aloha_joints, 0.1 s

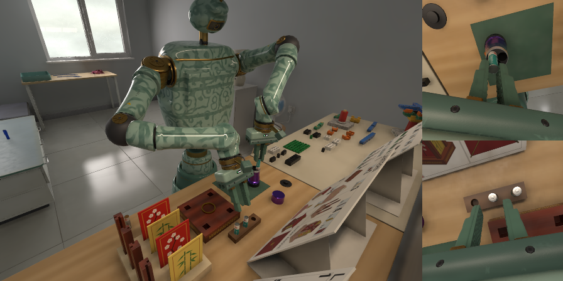R joints 67 48 -75 105 -160 88 36, 544 -237 90, 43 -2 -90, -5 -100 0, 30. L joints 118 -6 -132 87 -76 59 32, 447 -33 129, -1 -1 -100, -45 -89 1, 13. Torso joints 320. Base. Camera 824 -609 533, -67 59 -45, 66 76 1
[2.064, -0.107, -2.296, 1.525, -1.324, 1.029, 0.556, 0.12, 1.161, 0.834, -1.313, 1.838, -2.791, 1.532, 0.632, 0.27, 0.320, 0.000, 0.000, 0.000]

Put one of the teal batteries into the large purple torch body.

[2.049, -0.110, -2.303, 1.519, -1.331, 1.019, 0.562, 0.00, 1.145, 0.819, -1.312, 1.802, -2.793, 1.504, 0.630, 0.27, 0.320, 0.000, 0.000, 0.000]
